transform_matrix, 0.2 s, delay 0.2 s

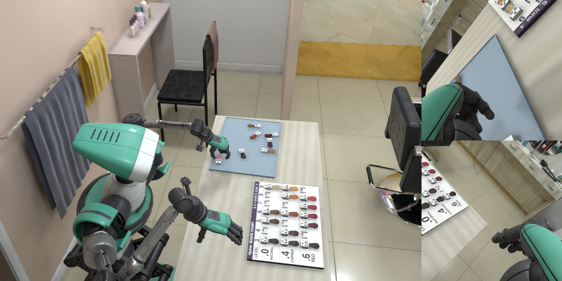R 501 -206 1172, 1 1 -100, 92 38 1, 96, tips 15 -12 123, 21 106 124, 4 106 125, -13 107 122, -28 104 102. L 313 488 897, -5 22 -98, -98 -21 0, 29, tips 15 -16 125, 15 -77 125, 6 -43 74, -9 -40 66, -22 -39 60. Base. Camera 736 -1010 2191, -24 76 -61, 96 28 -2
right matrix: -0.383 0.924 0.010 0.501 0.924 0.383 0.009 -0.206 0.005 0.013 -1.000 1.172; gripper: 0.096; thumb: 0.015 -0.012 0.123; index: 0.021 0.106 0.124; middle: 0.004 0.106 0.125; ring: -0.013 0.107 0.122; little: -0.028 0.104 0.102
left matrix: 0.206 -0.977 -0.051 0.313 -0.953 -0.212 0.215 0.488 -0.221 0.005 -0.975 0.897; gripper: 0.029; thumb: 0.015 -0.016 0.125; index: 0.015 -0.077 0.125; middle: 0.006 -0.043 0.074; ring: -0.009 -0.040 0.066; little: -0.022 -0.039 0.060
base: 0.000 0.000 0.000

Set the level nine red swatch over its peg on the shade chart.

right matrix: -0.383 0.924 0.010 0.502 0.924 0.383 0.009 -0.206 0.004 0.013 -1.000 1.171
left matrix: 0.143 -0.989 -0.040 0.298 -0.961 -0.148 0.233 0.499 -0.236 0.005 -0.972 0.886; index: 0.015 -0.076 0.125; ring: -0.009 -0.040 0.065; little: -0.021 -0.039 0.060
